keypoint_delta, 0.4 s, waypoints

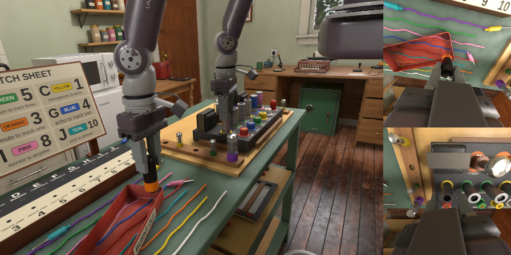R 99 251 760, 0 100 0, 40 0 92, 45. L -111 256 465, -1 100 0, 57 1 82, 30. Base. Camera 372, -2 36 93, 100 6 0

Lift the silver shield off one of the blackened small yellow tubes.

R499522501501499499501500499 L498529500486501474521501524 B500500500
